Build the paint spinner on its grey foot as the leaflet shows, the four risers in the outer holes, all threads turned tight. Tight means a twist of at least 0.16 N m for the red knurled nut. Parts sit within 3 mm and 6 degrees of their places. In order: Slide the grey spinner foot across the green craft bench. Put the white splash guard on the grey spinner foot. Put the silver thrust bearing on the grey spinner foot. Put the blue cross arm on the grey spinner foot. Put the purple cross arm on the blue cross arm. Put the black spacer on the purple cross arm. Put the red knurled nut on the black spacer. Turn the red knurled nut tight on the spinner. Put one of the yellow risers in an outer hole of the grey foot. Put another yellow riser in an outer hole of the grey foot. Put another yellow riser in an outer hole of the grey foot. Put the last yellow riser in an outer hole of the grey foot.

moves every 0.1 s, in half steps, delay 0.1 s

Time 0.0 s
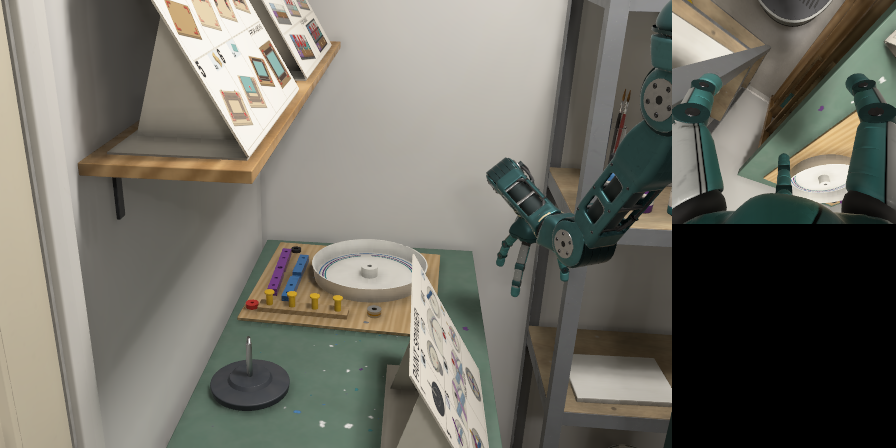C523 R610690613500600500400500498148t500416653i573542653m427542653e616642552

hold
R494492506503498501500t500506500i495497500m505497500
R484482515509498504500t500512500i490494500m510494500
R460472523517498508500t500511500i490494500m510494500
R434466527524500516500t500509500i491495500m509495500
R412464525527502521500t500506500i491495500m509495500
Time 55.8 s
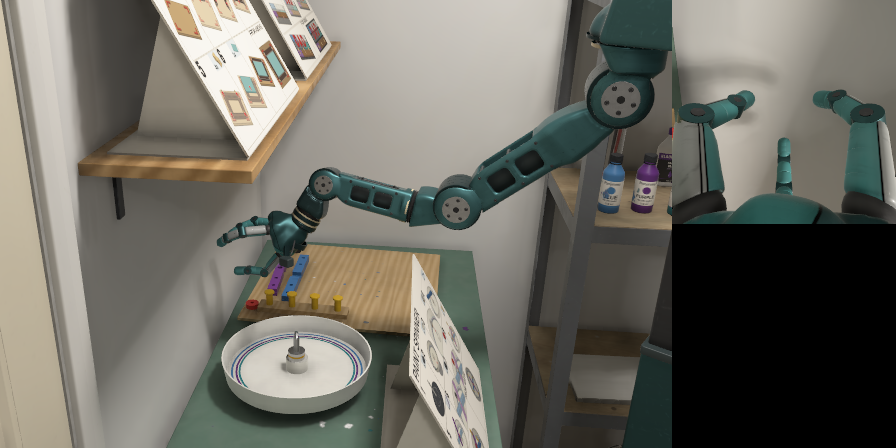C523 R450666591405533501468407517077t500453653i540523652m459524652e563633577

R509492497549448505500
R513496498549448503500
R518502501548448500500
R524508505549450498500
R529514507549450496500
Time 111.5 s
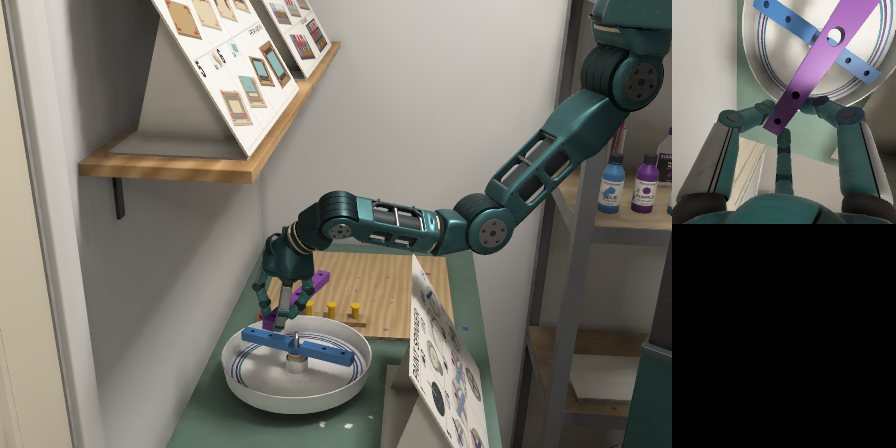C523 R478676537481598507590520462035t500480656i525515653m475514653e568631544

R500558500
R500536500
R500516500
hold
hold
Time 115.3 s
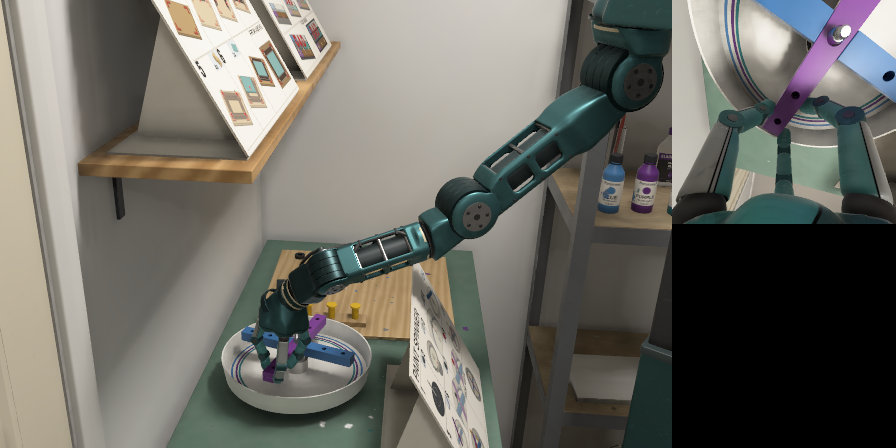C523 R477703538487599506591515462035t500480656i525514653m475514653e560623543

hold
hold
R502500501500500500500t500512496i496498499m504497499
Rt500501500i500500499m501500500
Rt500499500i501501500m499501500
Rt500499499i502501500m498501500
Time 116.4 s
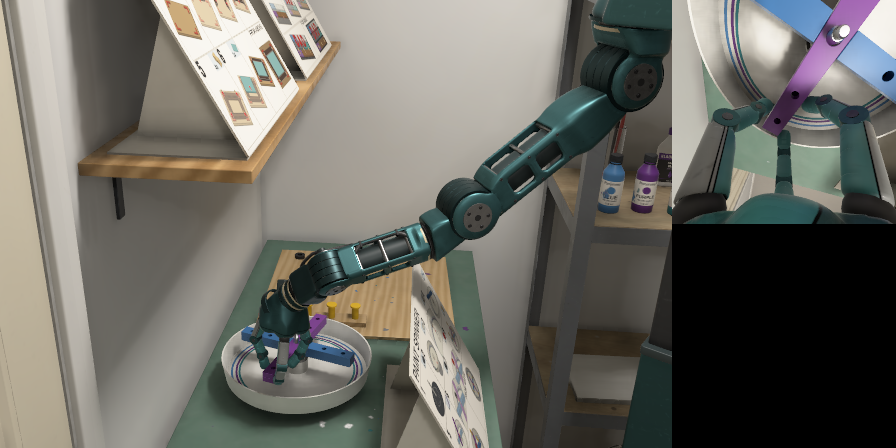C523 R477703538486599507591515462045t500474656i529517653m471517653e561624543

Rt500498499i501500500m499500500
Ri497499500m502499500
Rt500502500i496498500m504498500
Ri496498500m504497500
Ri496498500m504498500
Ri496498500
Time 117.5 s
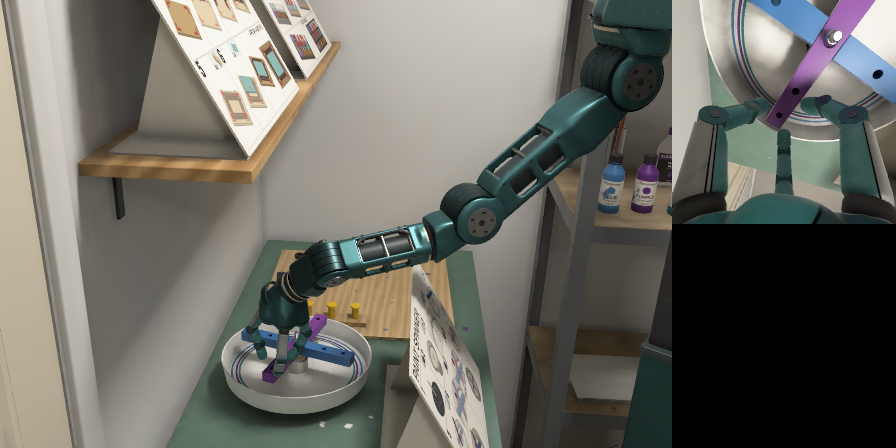C523 R477697538486599507591515462041t500472652i526515651m475514651e563627544

R529428549498508499500t500496501i503502502m496502502
R538428560501510498500
R544430568501512498500t500495502
R547430571499514497500
R548434574499514497500
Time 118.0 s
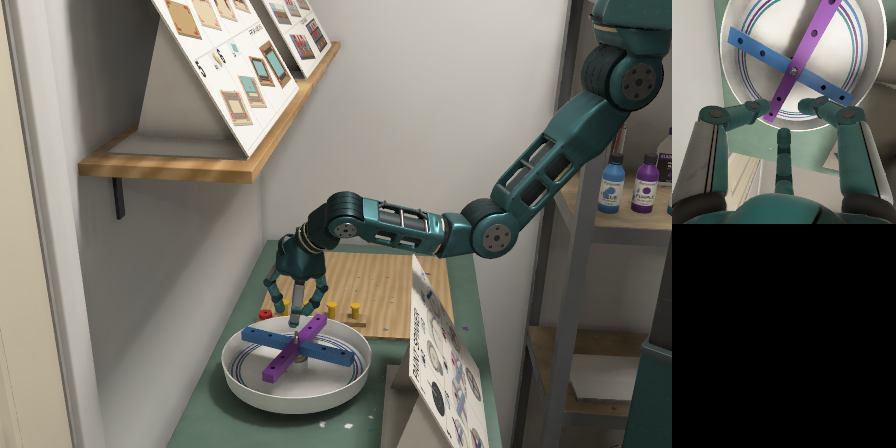C523 R487676553487599507588515454040t500471652i525514652m475514652e574638552

R548434575501514498500
R547434579501514498500
R544436581499514497500
R542436582499514497500
R539436583501514498500
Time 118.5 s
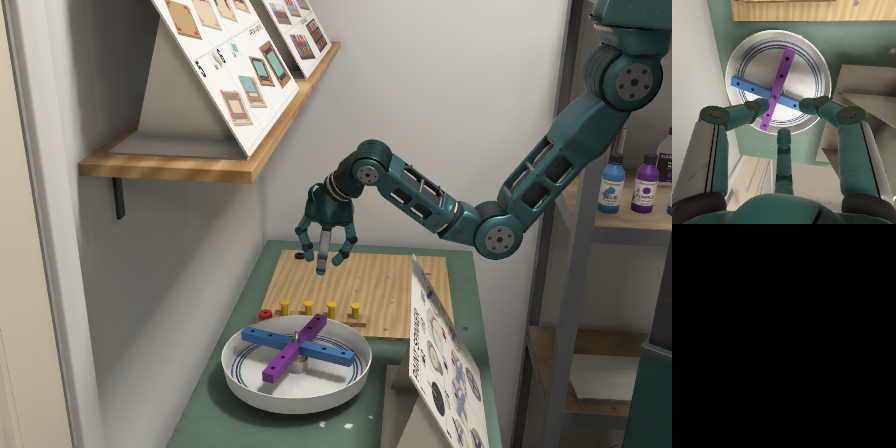C523 R500659573488599507582514444041t500471653i525515652m475515652e576640561

R537436585501514498500
R536438586499514497500
R534438588499514497500
R529438589501514498500
R525438589501516498500
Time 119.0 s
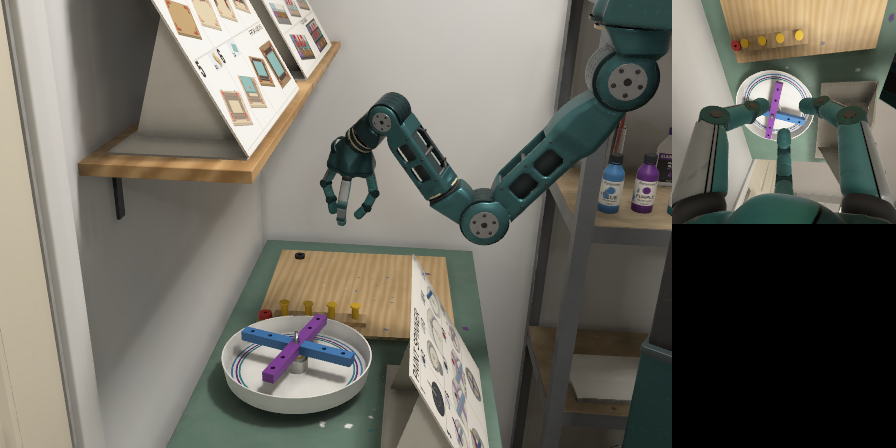C523 R509642595490599507574512434041t500471653i525515652m475515652e571635572

R523440589499516497500
R520440590499514497500
R517440593501514498500
R515440595501514498500
R513442594501514498500
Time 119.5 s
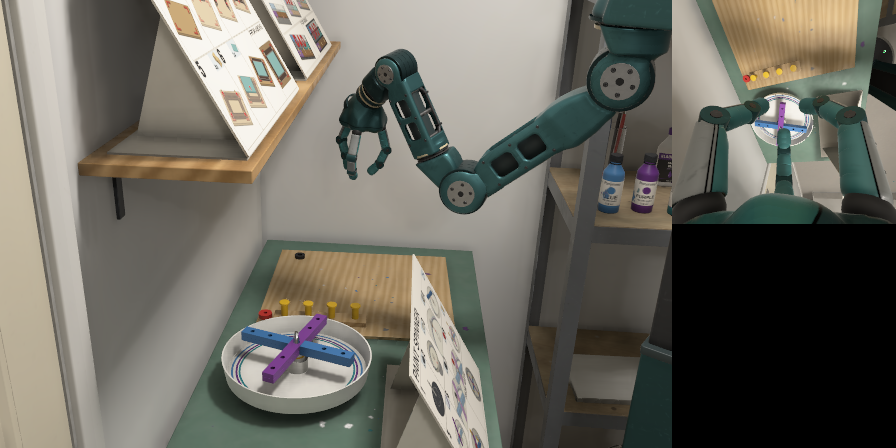C523 R515626619492599508565511425041t500471653i525515652m475515652e565624588

R509444593498514499500
R507444594498514499500
R504444595500514500500
R504444595500514500500
R504446595500514500500
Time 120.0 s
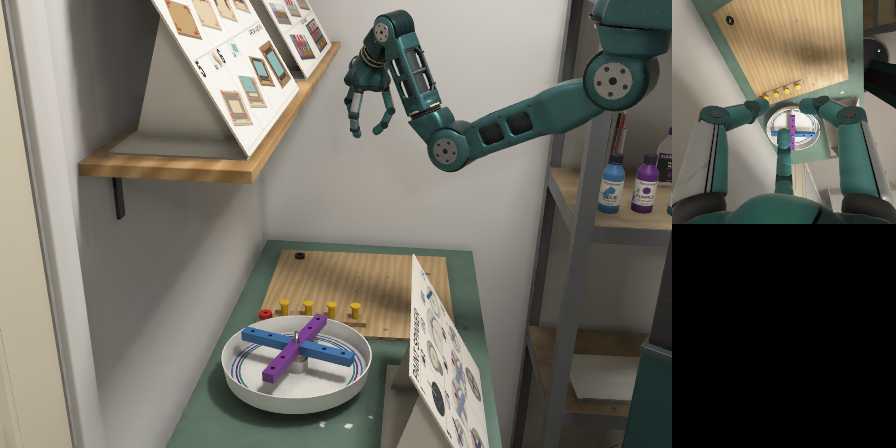C523 R517613642494600507556509417041t500471653i525515652m475515652e562611602

R505452585502514501500
R506464569502510501500
R505476545502506501500
R502488521500504500500
R500496506
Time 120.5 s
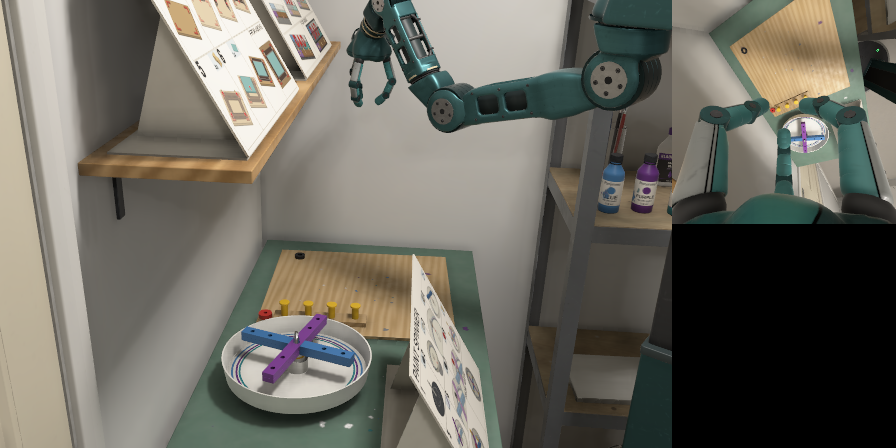C523 R519602662496600507547508412041t500471653i525515652m475515652e563596614

hold
R500500500502500501500
hold
hold
hold
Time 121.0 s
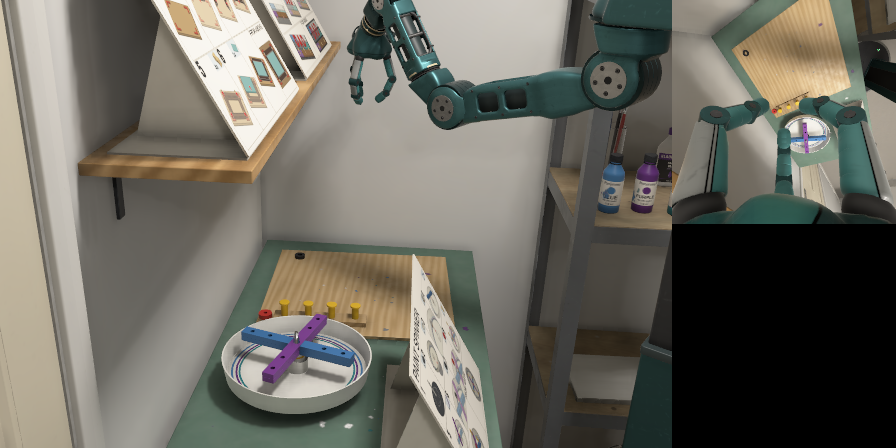C523 R519602663495600508546509412041t500471653i525515652m475515652e563595614

R498502499
R498506499
R500514500e500512500
R500520500e500520500
R500526500e499528502
R500530500e500532500
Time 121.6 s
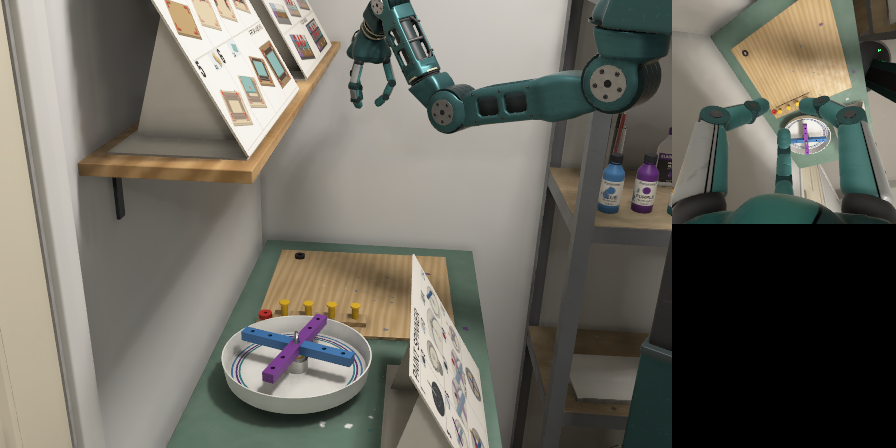C523 R519604663496600508546509412041t500471653i525515652m475515652e563597614

R500538500e500538500
R500544500e500542500
R501550498e503550499
R500548500e503548499
R500546500e500544500
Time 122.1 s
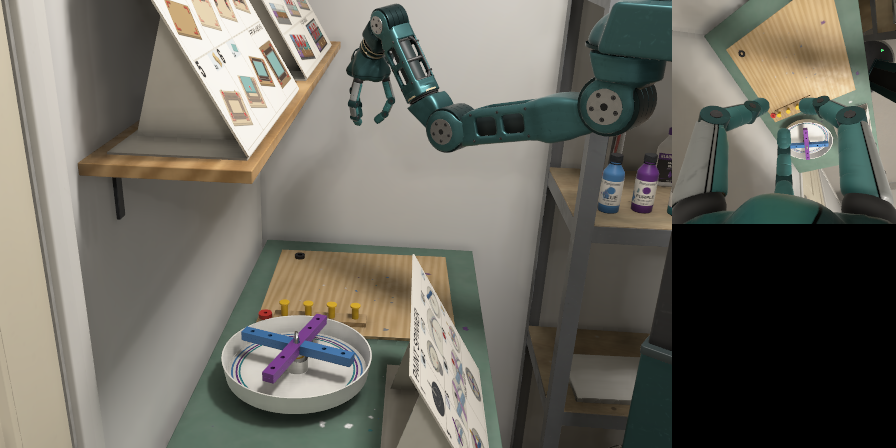C523 R519615663496600508546509412041t500471653i525515652m475515652e563608614

R500546500e500544500
R500544500e500542500
R500538500e500538500
R500534500e499536502
R500540500e500542500
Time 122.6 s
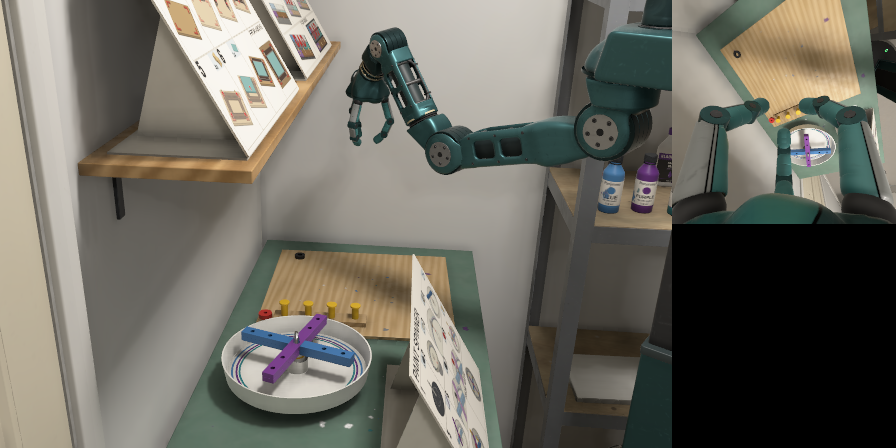C523 R519627663496600508546509412041t500471653i525515652m475515652e563620614

R500542500e500544500
R500544500e500544500
R500544500e500544500
R500544500e500544500
R500544500e500544500
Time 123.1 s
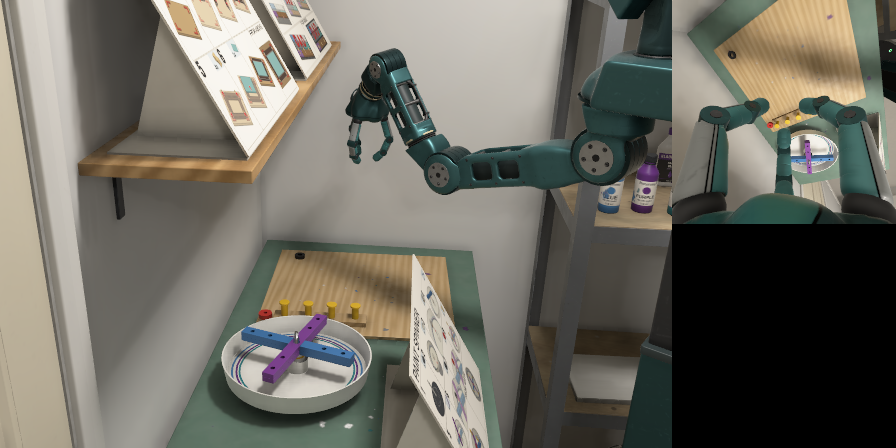C523 R519638663496600508546509412041t500471653i525515652m475515652e563631614

R500542500e500542500
R502542501e500542500
R500540500e500540500
R500540500e500540500
R501540498e500540500
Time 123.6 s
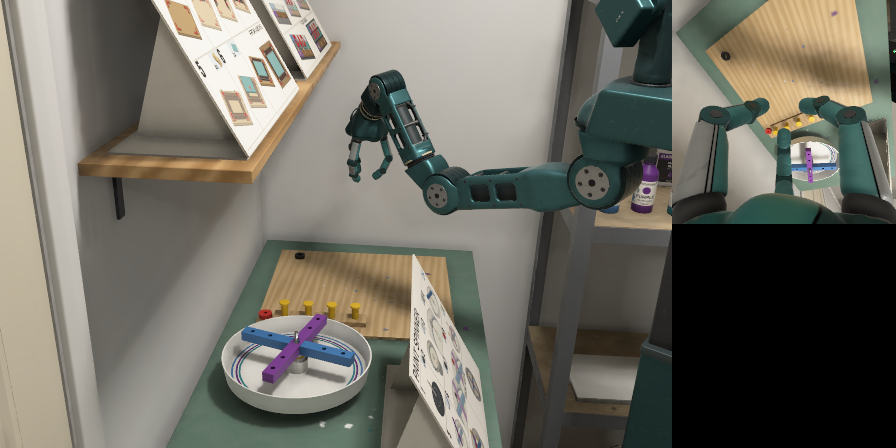C523 R519649663496600508546509412041t500471653i525515652m475515652e563642614

R501540498e500540500
R500540500e500540500
R500542500e500540500
R500536500e500536500
R500536500e500536500
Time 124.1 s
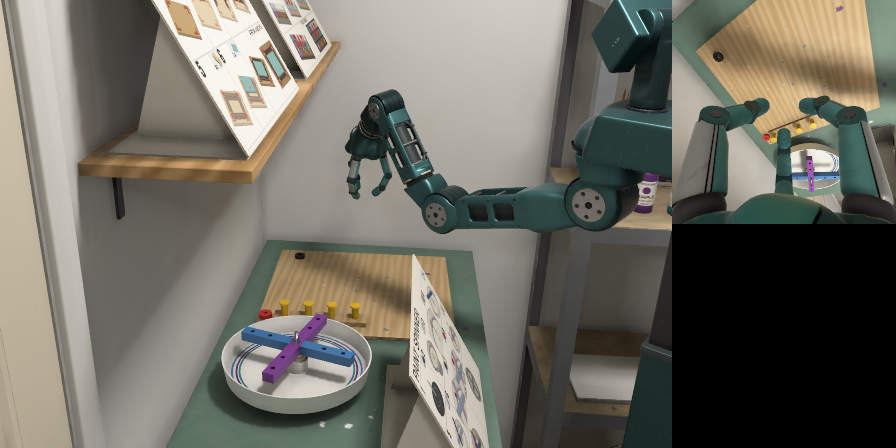C523 R519660663496600508546509412041t500471653i525515652m475515652e563653614

R500534500e499536502
R500542500e500542500
R500542500e500542500
R500540500e500540500
R500540500e500540500
